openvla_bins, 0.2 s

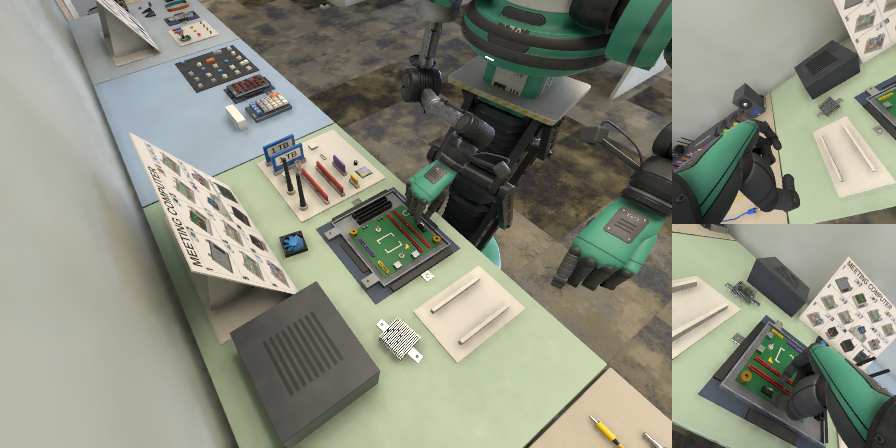R 209 -17 825, -1 65 76, -84 41 -36, 7, tips 15 32 124, 16 62 125, 6 44 74, -10 40 66, -22 40 59. L 361 74 540, 4 61 79, 74 -55 39, 24, tips 17 -20 107, 16 -74 108, 6 -44 74, -10 -40 66, -21 -39 59. Base. Camera 703, -5 -61 -79

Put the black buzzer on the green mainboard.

114 105 131 129 125 124 30 128 128 128 128 128 128 128 128 128 128 128 128 128 128 128 128 128 128 128 128 128 65 128 128 128 128 128 128 128 128 128 128 128 128 128 128 128 128 128 128
